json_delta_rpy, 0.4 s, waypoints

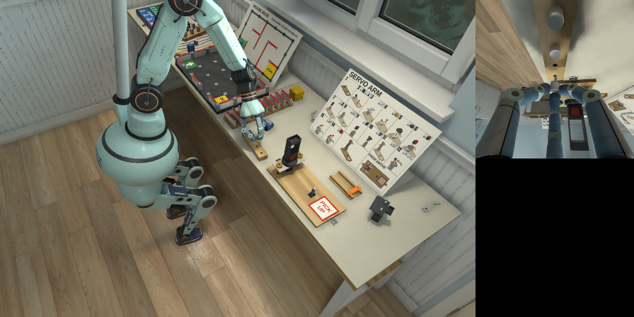R 319 -231 829, 1 -59 -81, 87 -39 29, 8, tips 0 -16 146, 11 9 146, -5 3 142. Base. Camera -144 -1023 1734, 28 60 -75, 91 -41 2

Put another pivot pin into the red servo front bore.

{"arm": {"position": {"x": -1.4, "y": -13.6, "z": 64.3}, "rotation": {"roll": 3.7, "pitch": -8.4, "yaw": -4.7}, "grip": 0.00, "thumb": {"thumb_x": 0.0, "thumb_y": 6.0, "thumb_z": -2.5}, "index": {"index_x": -4.6, "index_y": -8.4, "index_z": -3.8}, "middle": {"middle_x": 0.5, "middle_y": -0.4, "middle_z": -0.4}}, "base": {"forward": 0.1, "left": 0.0, "turn_left": 0.0}}
